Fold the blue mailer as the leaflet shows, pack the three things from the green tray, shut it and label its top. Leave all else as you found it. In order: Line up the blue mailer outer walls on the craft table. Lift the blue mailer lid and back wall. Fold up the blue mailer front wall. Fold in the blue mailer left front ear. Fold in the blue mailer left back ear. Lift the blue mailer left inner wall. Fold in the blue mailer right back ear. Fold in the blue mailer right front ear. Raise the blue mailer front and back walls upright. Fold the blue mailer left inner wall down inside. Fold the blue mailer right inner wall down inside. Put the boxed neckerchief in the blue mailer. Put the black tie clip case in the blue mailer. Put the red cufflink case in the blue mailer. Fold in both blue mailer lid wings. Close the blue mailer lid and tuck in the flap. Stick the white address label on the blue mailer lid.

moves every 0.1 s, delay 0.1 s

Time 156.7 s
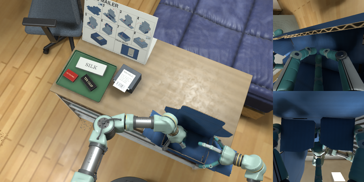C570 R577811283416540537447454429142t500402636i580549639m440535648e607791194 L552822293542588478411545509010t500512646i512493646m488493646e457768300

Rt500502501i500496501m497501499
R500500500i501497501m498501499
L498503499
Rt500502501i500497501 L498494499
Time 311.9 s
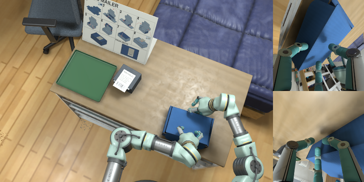C570 R568812335460591514486509401023t500480647i517510646m483508646e605758257 L556800299518585549431476568062t500539647i534480647m466481646e477760284

Rm498511502 L500494504480499508500i496502499
Ri501500501 L500494503479500508500t500504500i499501499m497498500
L499493502479500508500
L498490501482500506500t500504500i502500499m496497500
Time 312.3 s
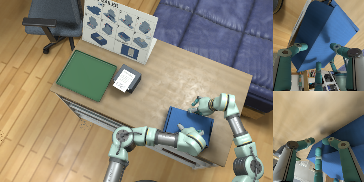C570 R568812335460591514486509401025t500480647i517511646m482511647e606758257 L556800299510595530432485572068t500543647i535479647m463479646e481755284

L498485498i502500499m497498500
Rm500503500 L498479495494500501500i503499500
Rm501502500 L497473492497500501500i503499500e502484500
Rm501501500 L497474492i503498500
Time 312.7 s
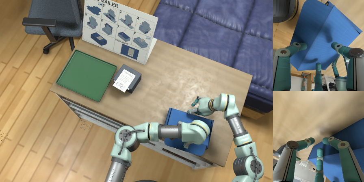C570 R568812334460591514486509401028t500480647i518511647m481516648e606758257 L556796299505599514432493573074t500546647i537478646m460477646e483749284

Rm502500500 L498482494i503499500
Rm502499499 Li502499501
Rm502498499
Rm501498499
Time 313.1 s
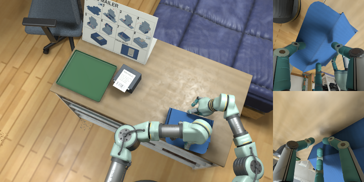C570 R568812334460591514486509401027t500480647i518511647m483516648e606758257 L555790297504599512432494573077t500547647i540477646m460477646e484745284

Rm500496500
Rm499496500 L498498497501500499500
R498498497 L496496491506500498500
R498498496 L494495484511500496500
